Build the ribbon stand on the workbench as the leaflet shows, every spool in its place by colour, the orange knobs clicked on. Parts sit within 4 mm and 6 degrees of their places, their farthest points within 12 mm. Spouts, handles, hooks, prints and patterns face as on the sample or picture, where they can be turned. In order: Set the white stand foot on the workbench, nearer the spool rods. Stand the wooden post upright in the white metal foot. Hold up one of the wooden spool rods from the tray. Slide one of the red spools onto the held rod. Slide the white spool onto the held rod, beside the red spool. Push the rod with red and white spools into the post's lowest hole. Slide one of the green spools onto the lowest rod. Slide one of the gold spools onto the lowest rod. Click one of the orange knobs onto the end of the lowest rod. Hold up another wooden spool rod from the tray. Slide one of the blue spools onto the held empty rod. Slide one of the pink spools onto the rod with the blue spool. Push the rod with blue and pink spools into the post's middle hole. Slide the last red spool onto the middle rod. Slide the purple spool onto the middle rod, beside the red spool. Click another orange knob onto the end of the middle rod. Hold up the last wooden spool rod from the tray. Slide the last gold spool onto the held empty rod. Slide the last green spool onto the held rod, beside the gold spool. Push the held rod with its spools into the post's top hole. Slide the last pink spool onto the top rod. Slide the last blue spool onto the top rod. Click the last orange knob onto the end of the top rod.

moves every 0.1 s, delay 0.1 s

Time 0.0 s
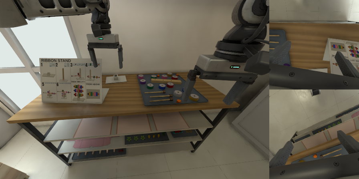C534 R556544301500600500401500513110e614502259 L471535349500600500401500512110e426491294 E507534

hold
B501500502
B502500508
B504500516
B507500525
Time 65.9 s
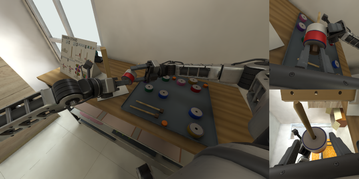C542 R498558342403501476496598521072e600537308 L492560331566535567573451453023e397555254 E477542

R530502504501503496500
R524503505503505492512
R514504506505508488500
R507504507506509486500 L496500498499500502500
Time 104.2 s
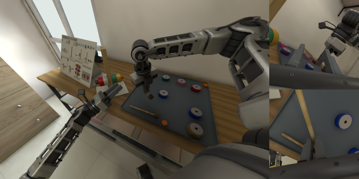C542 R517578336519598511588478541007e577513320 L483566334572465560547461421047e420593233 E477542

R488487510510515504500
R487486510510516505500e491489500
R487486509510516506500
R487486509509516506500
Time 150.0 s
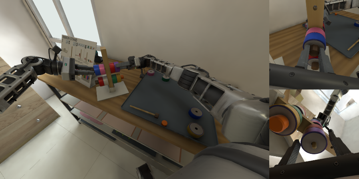C542 R475559367407499464529439426071e559550323 L447559355584535541534524409023e401550261 E477542

R531494515501499496500
R538498514503499493473
R543505509505499489500
R545511503507499485500
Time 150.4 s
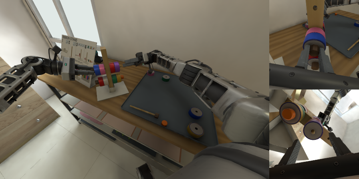C542 R488558372407507463525439425071e560546324 L447559355584535541534524409023e401550261 E477542

R546513499508499483500
R546513498508498482500
R546514499507498482500
R545514499506499482500
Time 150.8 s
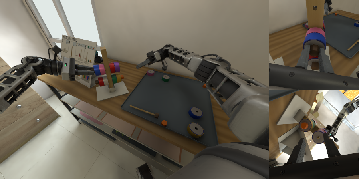C542 R510564372414537464510444418044e575539322 L447559355584535541534524409023e401550261 E477542

R546514499506499481500
R547513499506498481500
R547513499506498482500
R547513499506499482500
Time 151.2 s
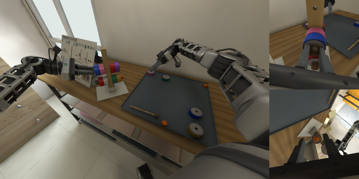C542 R531570372429562467497450413044e583534319 L447559355584535541534524409023e401550261 E477542

R547513499505499481500
R547512500504499481500
R546512500504499481500
R547511499504499481500
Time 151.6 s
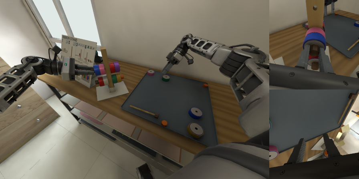C542 R551575372449581471485459410044e590530316 L447559355584535541534524409023e401550261 E477542

R548511499504499481500
R547511500503499481500
R547511500503500481500
R547510500503500480500
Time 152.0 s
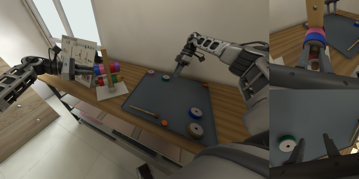C542 R569580371471592475477468408044e593528314 L447559355584535541534524409023e401550261 E477542

R547510499503500480500
R547509499502500481500
R547509499502501481500
R547509500502501481500e504496496
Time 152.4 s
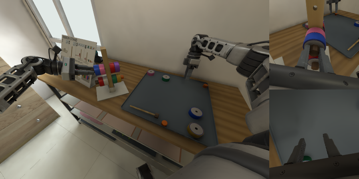C542 R592584371502598479468480407044e597527311 L447559355584535541534524409023e401550261 E477542

R547508499501501480500
R546507499501502480500
R545507499501502481500
R545507499500502482500
